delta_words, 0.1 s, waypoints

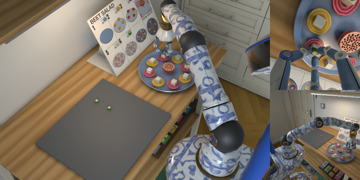R 147 1072 1207, 0 100 0, -56 0 -83, 17, tips 0 -18 146, 14 8 147, -14 8 147. Base. Camera 1127, 0 75 66, 100 0 0

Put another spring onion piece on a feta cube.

R left 30 up 30 near 40 tipaway 0 open 15t500494500i507505500m494503500 B500500499
